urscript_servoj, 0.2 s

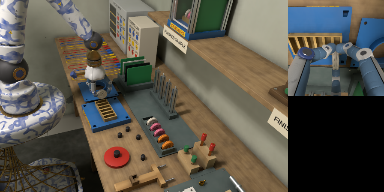R joints -29 11 -33 136 10 35 -75, 364 -9 93, 0 0 -100, 45 89 0, 32, tips 0 -8 146, 6 4 146, -49 28 148. Torso joints 471. Base. Camera 168 -888 737, 36 72 -59, 91 -40 7
servoj([-0.5142, 0.1981, -0.5774, 2.3738, 0.1825, 0.6114, -1.3091])
rq_move(198)
set_thumb([0.000, -0.008, 0.146])
set_index([0.006, 0.004, 0.146])
set_middle([-0.049, 0.028, 0.148])
set_torso([0.471])
set_base([0.000, 0.000, 0.0000])

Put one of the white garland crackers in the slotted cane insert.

servoj([-0.5403, 0.2211, -0.6047, 2.3854, 0.2251, 0.5915, -1.3458])
rq_move(225)
set_thumb([0.000, -0.005, 0.144])
set_index([0.001, 0.003, 0.144])
set_middle([-0.046, 0.026, 0.148])
set_base([0.000, 0.000, -0.0002])
